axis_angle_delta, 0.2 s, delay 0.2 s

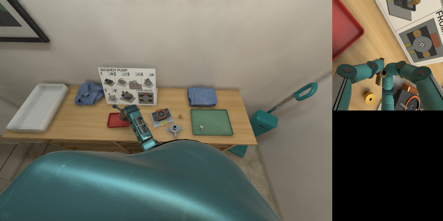R 389 421 122, 58 22 -79, 68 -66 31, 8, tips 0 -15 153, 4 2 149, -14 8 152. Base. Camera 91 28 885, 46 21 -87, 41 -91 0

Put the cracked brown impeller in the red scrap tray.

position: -4.3 8.0 0.3; rotation: -0.02 -0.05 1.00 10.1; gripper: 0.0; thumb: 0.0 1.2 -0.6; index: -0.5 -0.2 -0.3; middle: 1.2 -1.0 -0.8
base: 0.0 0.0 0.0
